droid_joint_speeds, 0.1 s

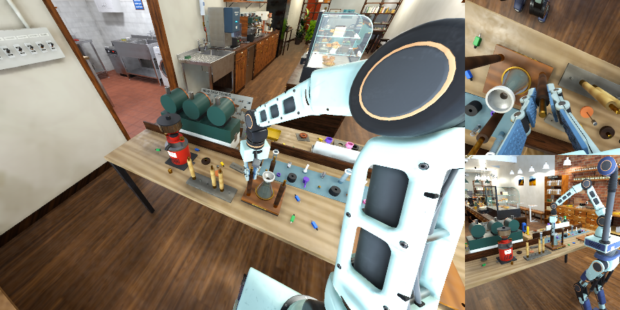R joints -16 27 25 106 -14 50 10, 414 277 190, 1 0 -100, -61 79 0, 21. Torso joints 384. Base. Head 25 44. Camera -6 170 724, 65 30 -69, 42 -91 0

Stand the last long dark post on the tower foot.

[-0.01, 0.03, -0.01, 0.02, -0.02, -0.05, 0.01, 0.93, 0.000, 0.000, 0.000, 0.00, 0.00, 0.00]
